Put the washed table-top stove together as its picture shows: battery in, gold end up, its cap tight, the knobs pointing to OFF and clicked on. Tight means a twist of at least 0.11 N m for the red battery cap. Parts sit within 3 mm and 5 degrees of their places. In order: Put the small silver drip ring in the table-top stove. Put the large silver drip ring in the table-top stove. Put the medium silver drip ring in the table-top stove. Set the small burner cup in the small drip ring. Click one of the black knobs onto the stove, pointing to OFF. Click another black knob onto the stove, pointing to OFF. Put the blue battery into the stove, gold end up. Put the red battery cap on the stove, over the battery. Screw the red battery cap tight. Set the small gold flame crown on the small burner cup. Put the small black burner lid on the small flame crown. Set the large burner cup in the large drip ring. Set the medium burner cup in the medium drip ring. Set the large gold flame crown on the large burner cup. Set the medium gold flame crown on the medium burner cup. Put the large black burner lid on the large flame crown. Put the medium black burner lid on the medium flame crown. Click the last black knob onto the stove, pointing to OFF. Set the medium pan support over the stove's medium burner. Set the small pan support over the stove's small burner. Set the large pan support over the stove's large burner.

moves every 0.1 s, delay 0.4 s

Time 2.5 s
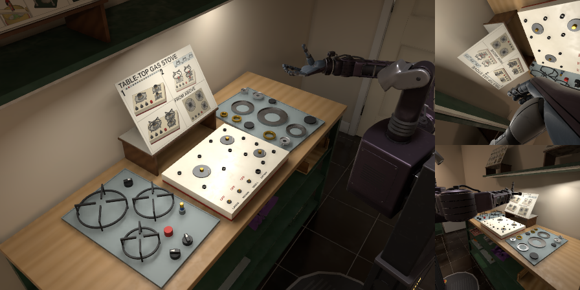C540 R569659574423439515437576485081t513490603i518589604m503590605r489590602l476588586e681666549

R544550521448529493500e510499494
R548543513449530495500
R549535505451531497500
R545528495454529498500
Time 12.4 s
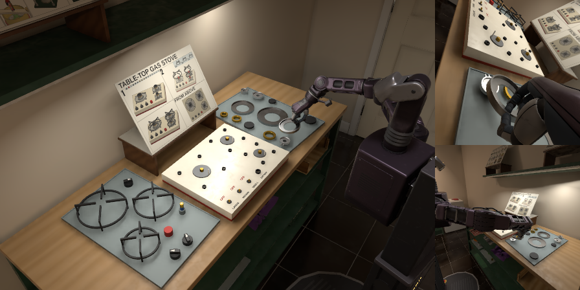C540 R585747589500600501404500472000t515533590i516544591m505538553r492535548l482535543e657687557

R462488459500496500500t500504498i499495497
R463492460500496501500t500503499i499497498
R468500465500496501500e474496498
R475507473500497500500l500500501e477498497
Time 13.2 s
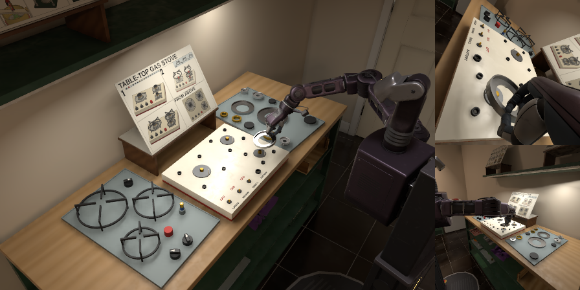C540 R554740556500600501408500461000t514533590i516544591m505538553r491536547l481535542e639678557

hold
hold
R500505499
R499511499
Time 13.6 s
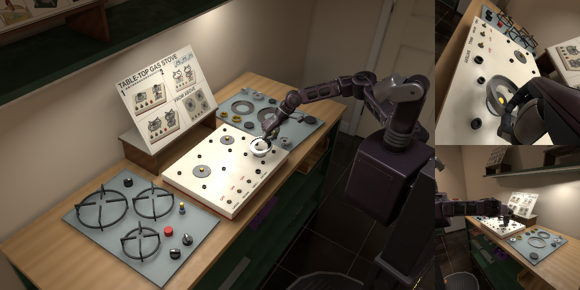C540 R551744553500600500408500461000t515532590i516544591m505538553r491536547l481535543e634679556

R499515499
R500516499
R500514498
R500511498
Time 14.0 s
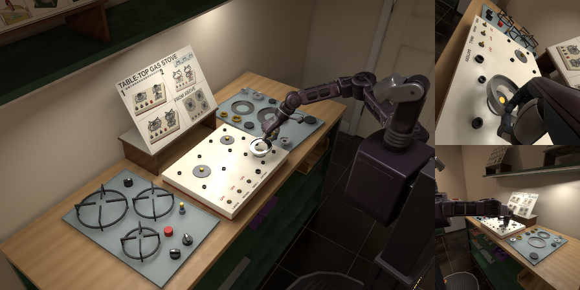C540 R551745553500600500408500461000t515532590i516544591m506538553r491536548l482535543e634680556

R500509499
R500507499
R500504499
R500502499
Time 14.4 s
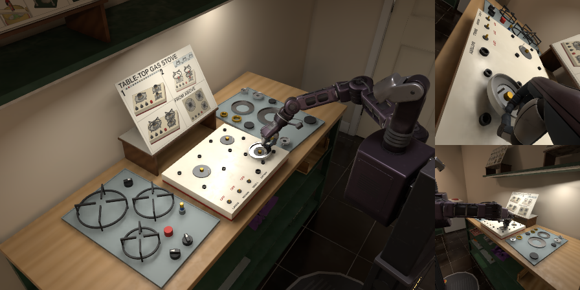C540 R551752553500600500408500461000t515532590i516544591m506538553r491536548l482535543e633684556

hold
hold
hold
R500500498t500502499i500498499
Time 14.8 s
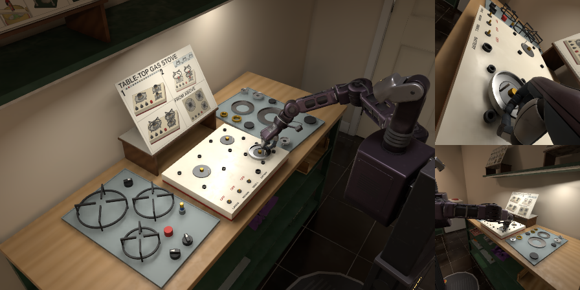C540 R551755553500600500408500461000t515532590i516544591m506538553r491536548l482535543e633686556

Rt499500500i500499500
Rt500498500i500502500
R500499499t500496500i499504500
Rt501494500i499508500m500500502r500500501l500500501
Rt500495500r500498503l500499503
Rt500498500m500499506r500499502
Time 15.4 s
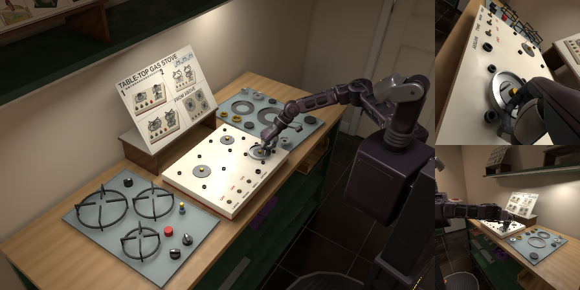C540 R551755553500600500408500461000t514532590i516544591m506538553r491536548l482535543e632687556

Rm500499506r500498504l501498504
R500494499m500499506r501498503l500500503
R500483499m500500502e501488501
R500476498t500499500i500501500m500500502r500500502l500500501e503485501
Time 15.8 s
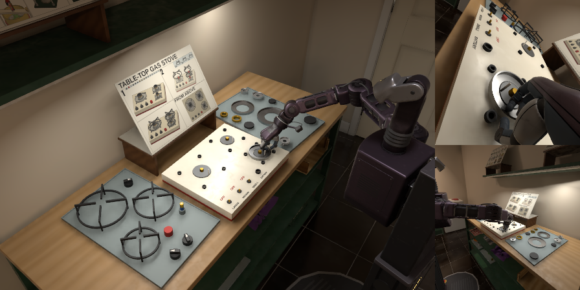C540 R551755553500600500408500461006t515526590i515551591m505538555r491535549l482534545e632687556

R500473499r500501503l501499502
R500480499
R500490499
hold
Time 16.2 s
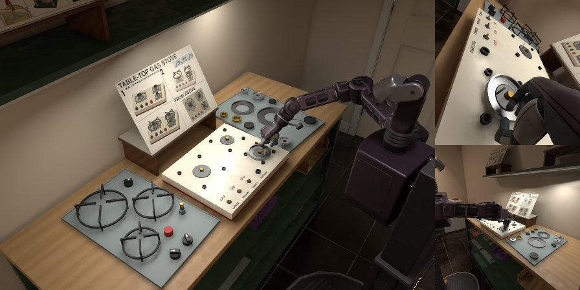C540 R551750553500600500408500461006t515526590i515552591m506537561r492533553l482534548e633684556

hold
B500499501
B504491510
B511478526
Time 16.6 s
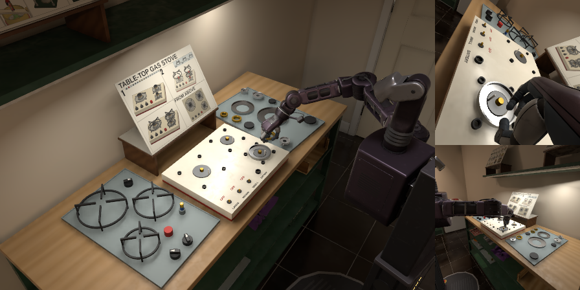C540 R551744553500600500408500461007t514526590i515553591m506537562r492534556l482533550e634680556

B518465540
B522458548
B521459547
B517467539
R498498495500499500500 B510480524
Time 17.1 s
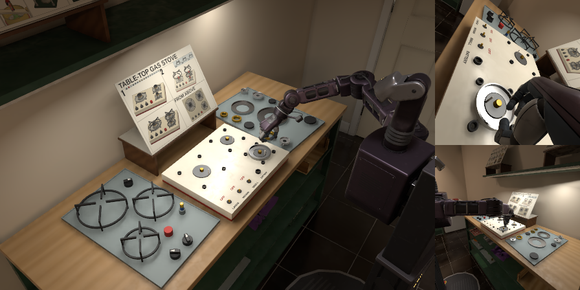C540 R549743553500600501410500457007t514526590i515553591m506537562r492534556l482533550e632680561

B504491511
B504488515
B507474530
B511461543
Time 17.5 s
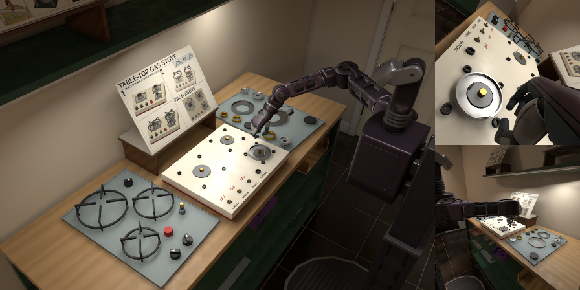C540 R541744562500600500416500445007t514526590i515553591m506537562r492534556l482533550e622680578

B513456547
B512459544
B509469535
B505484520
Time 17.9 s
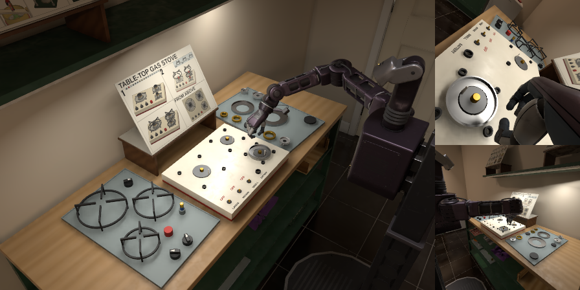C540 R537743560500600501420500439007t514526590i515553591m506537562r492534556l482533550e618680585

B502491511
B501484516
B502471530
B504460542
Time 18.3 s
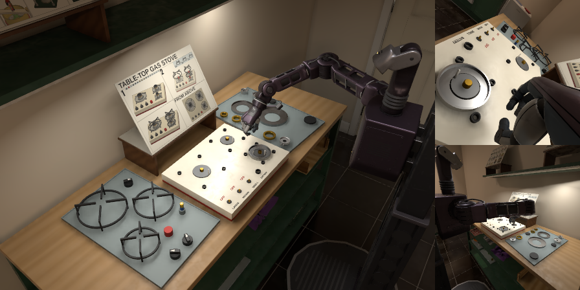C540 R532744566500600499429499430007t514526590i515553591m506537562r492534556l482533550e609680598

B505455546
B504458543
B503469533
B502484518
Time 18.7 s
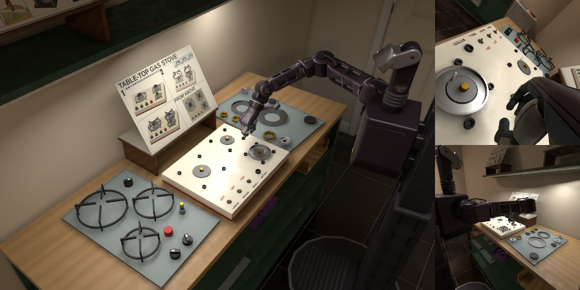C540 R530743564500600500433500426007t514526590i515553591m506537562r492534556l482533550e605680603

R500499495 B500491510
B498484516
B497471531
B496460542
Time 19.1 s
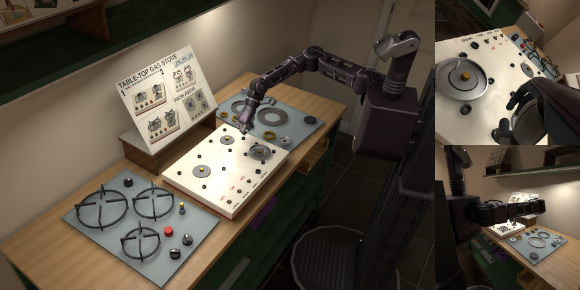C540 R528744568500600499443499418007t514526590i515553591m506537562r492534556l482533550e597680613

B496455546
B497459542
B497469532
B498483518
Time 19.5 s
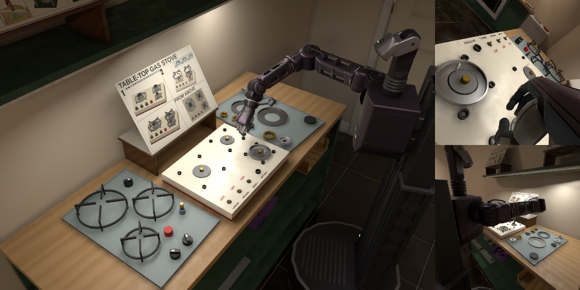C540 R528744565500600500448500415007t514526590i515553591m506537562r492534556l482533550e594680617

hold
hold
hold
hold
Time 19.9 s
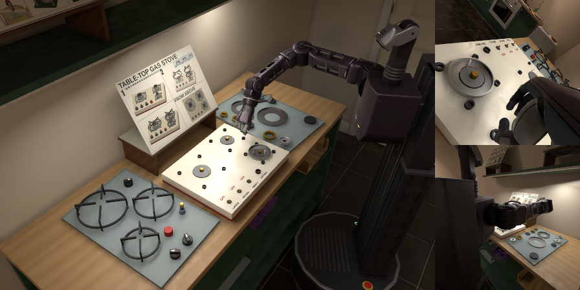C540 R528744568500600499459499409007t514526590i515553591m506537562r492534556l482533550e588680625

hold
hold
hold
R504500504
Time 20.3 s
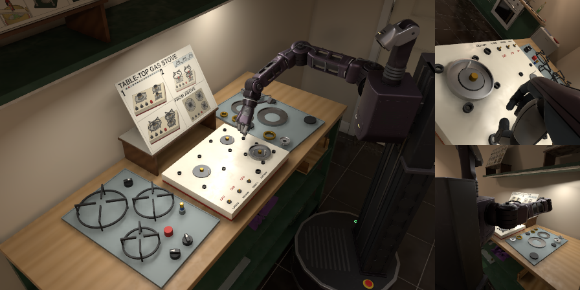C540 R528744566500600500460500408007t514526590i515553591m506537562r492534556l482533550e587680626

R508502513
R515504525
R521506535500501500500
R525507542
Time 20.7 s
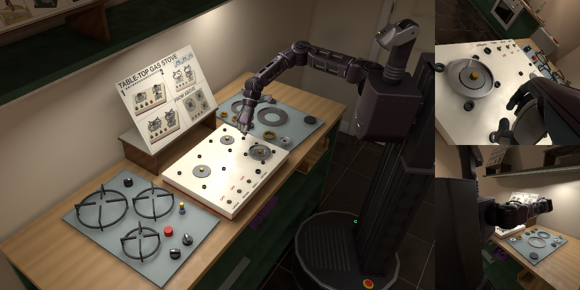C540 R528744567500600500460500408007t514526590i515553591m506537562r492534556l482533550e587680626

R527508545500501500500e534503529
R527508546e535501526
R527508547501501499500
R527508547
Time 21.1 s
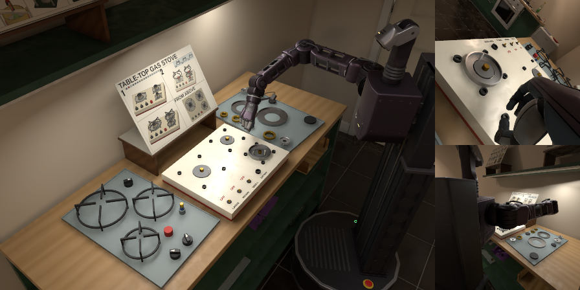C540 R534746577499600500459499409007t514526590i515553591m506537562r492534556l482533550e595682634

R527508546
R526508546500501500500
R526508546
R527508546
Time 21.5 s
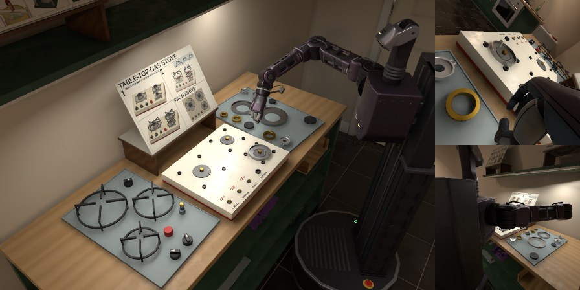C540 R545749598499600500458499409007t514526590i515553591m506537562r492534556l482533550e610683646

R527509547501501499500
R525508544
R522507539500501500500
R516506528500501500500
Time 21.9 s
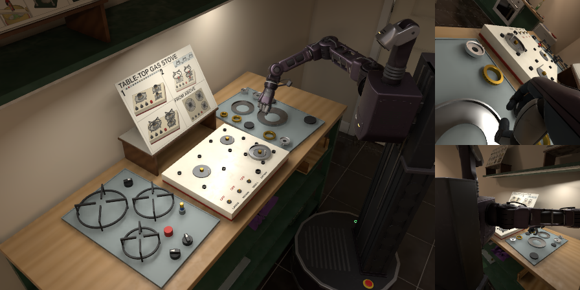C540 R557753619499600499457499410007t514526590i515553591m506537562r492534556l482533550e626686653

R509503516
R504501506
R501500501
hold
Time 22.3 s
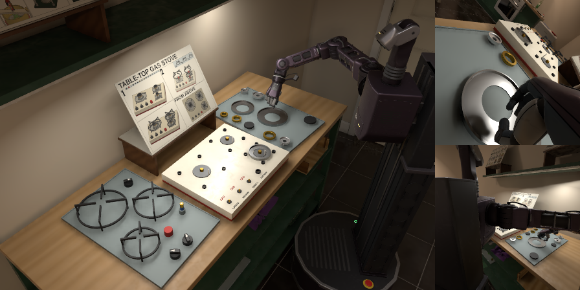C540 R568757639500600499455499410007t514526590i515553591m506537562r492534556l482533550e637688655

hold
hold
hold
R499500499
hold
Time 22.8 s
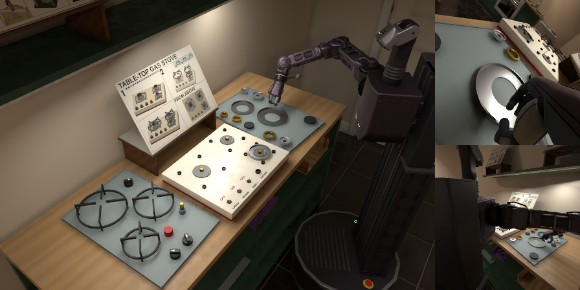C540 R570758644500600500455500411007t514526590i515553591m506537562r492534556l482533550e638688655

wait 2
R500505500e496498500
R499511501501500500500
R499515501
R500518500
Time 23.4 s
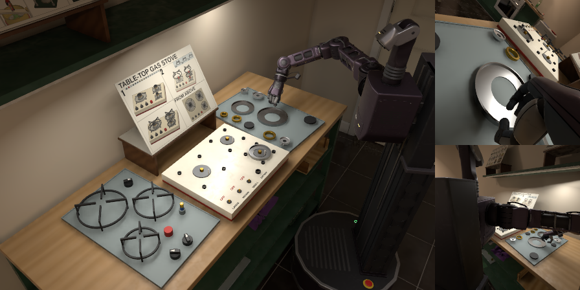C540 R570758644500600500455500411007t514526590i515553591m506537562r492534556l482533550e638688655

R501513499
R500506499
R500501498
Ri500500501
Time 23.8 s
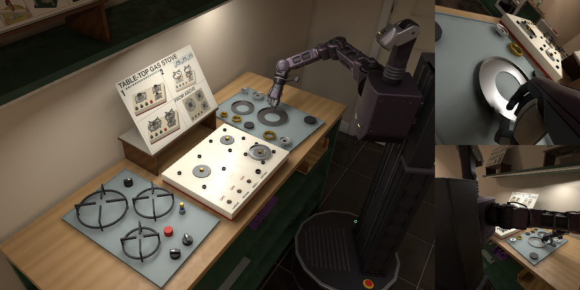C540 R570763644500600500455500411007t514526590i515553591m506537562r492534556l482533550e635688655

hold
Rt500505500i500496501
hold
R500501500t500504500i500496500
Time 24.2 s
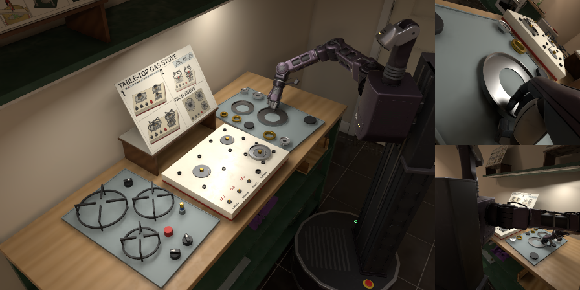C540 R570766644500600501455500411007t514526590i515553591m506537562r492534556l482533550e634690655

Rt500502500i500496500
Rt500502501i500496501
Rt500502500i500496501
Rt500503500i500496501
Rt500504500i500496500
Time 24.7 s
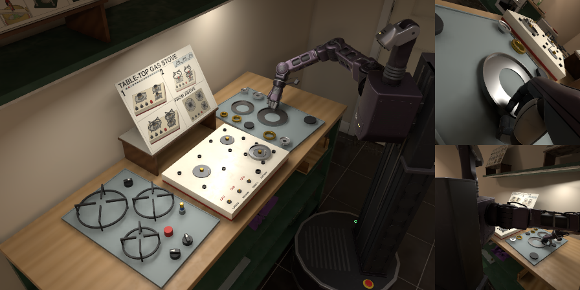C540 R570766644500600500455500411001t515530590i515549591m506537562r492534556l482533550e634690654

Rt500499500i500500501
Rt501506496i501494496m500500499r500500499l500500499
Rt502513491i503488491m500500497r500500497l500500498
Rt503518488i504484488
Rm500500497l501500498
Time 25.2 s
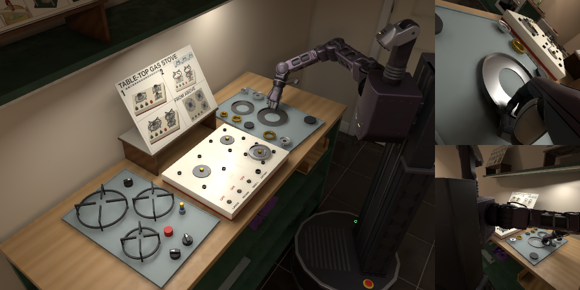C540 R569766644500600500455500411000t514532591i516545592m506537562r492534556l482533550e634690654

Rm500500497r500500498l501500498
Ri504484488r500500498
Rm500500497r500500498l500500498
Rr500500498l500500498
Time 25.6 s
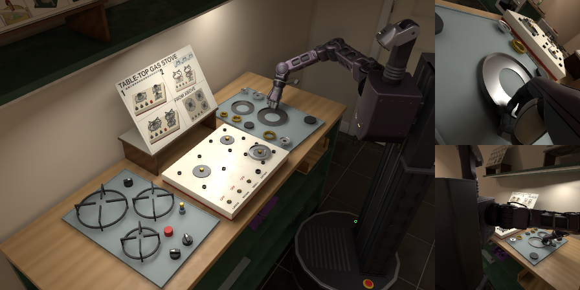C540 R570766644500600500455500411000t514533590i516544591m506537560r492534553l482533548e634690654

hold
Rm500500498r499500498l500500498
R501500499
R501494499
R500486499m500501498r500501499l500501499
R499472499
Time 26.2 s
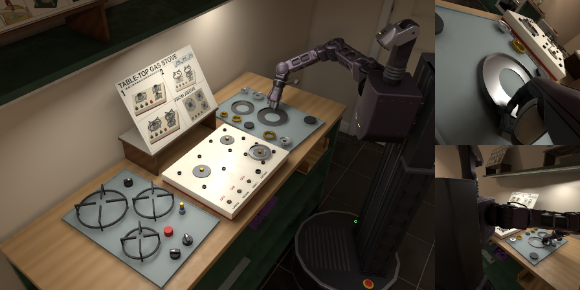C540 R570766644500600500455500411000t514533590i516544591m506537556r492533550l483533545e634690654

R499460498t502514491i503488491r500501499
R497458493500501500500t501509495i502492495r500501499l500501499
R492464486500503500500i502491494
R483472472500505500500t502511494i502488492r500501499
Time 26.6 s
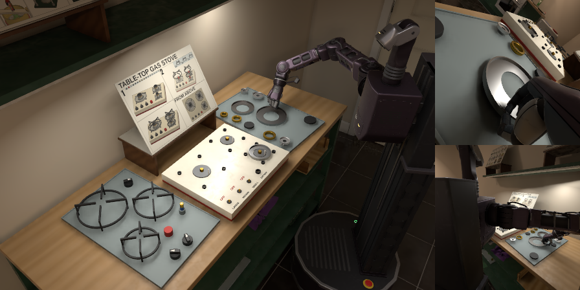C540 R570763644500600500455500411000t515533590i516544591m506537554r492533549l482533544e635689655

R476480460499507500500t503513492i503486489r500501499l500501500
R472483455499507500500t503515491i504484487
R471484454499508500500t503516490i503483485r500501500
R471484453499508500500i504482485
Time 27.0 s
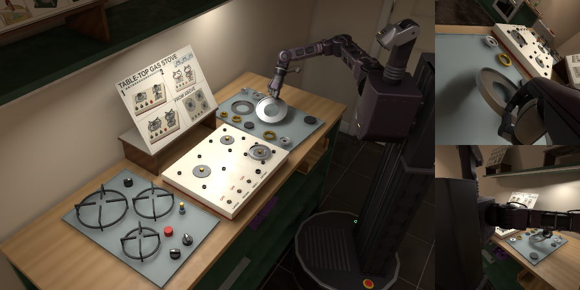C540 R568747641500600501453501412000t514533590i516545592m506538553r492535548l482534543e640685656

R472485453500508500500
R472485454500508501500i504483486e468484488
R472485454499508501500e466481486
R472485454499508501500e465485483
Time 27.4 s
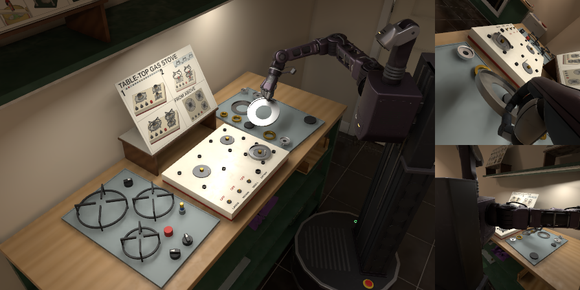C540 R556739623500600501444501417000t514533590i516545592m506538553r492536547l482535543e631683654

R472487453500508501500e463487479
R472492453500508501500e463490476
R472496453499509500500e463491472
R471499452499509500500e463493468
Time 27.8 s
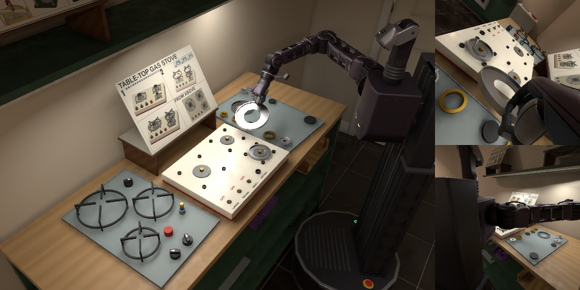C540 R544733603500600501434501424000t514533590i516544592m506538552r492536547l482535543e617678649

R471501452500508501500e464494464
R471502453500508501500e467494461
R471501453500509501500
R471500453500509501500
